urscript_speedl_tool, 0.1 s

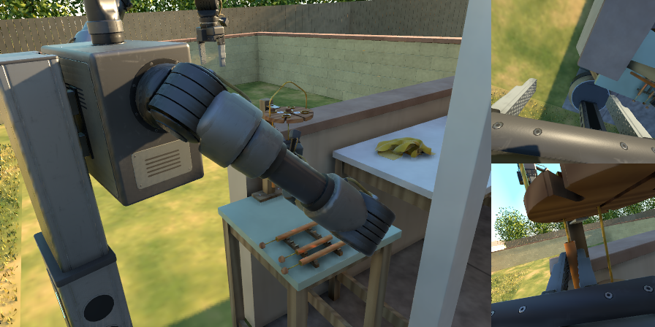R 68 360 1040, -21 -26 94, 98 0 22, 15. L -130 161 1304, 0 100 0, 64 0 -77, 110. Base. Camera 631, -2 40 92, 100 5 0

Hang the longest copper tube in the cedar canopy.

speedl(in_tool([-0.005, 0.002, 0.001, 0.00, 0.00, 0.00]), a=5) # right
rq_move(188) # right
speedl(in_tool([0.000, 0.000, 0.000, 0.00, 0.00, 0.00]), a=5) # left
rq_move(0) # left
set_base([0.000, 0.000, 0.00])
